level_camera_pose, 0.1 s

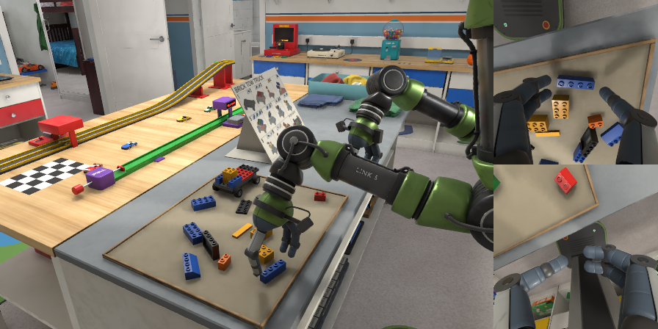R 277 415 828, 0 100 0, 77 0 64, 21, tips 0 -19 130, 12 18 131, -12 18 131. L 41 484 595, 0 100 0, -73 0 -68, 72, tips 0 45 145, 12 -44 147, -12 -44 147. Base. Camera 533, -1 41 91, 100 3 0
R569604457500600500577500564021t500500500i500500500m500500500 L510621399500600500427500432072t500500500i500500500m500500500 B500500500

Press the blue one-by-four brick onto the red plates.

Ri500501501 L510626399500600500427500432072
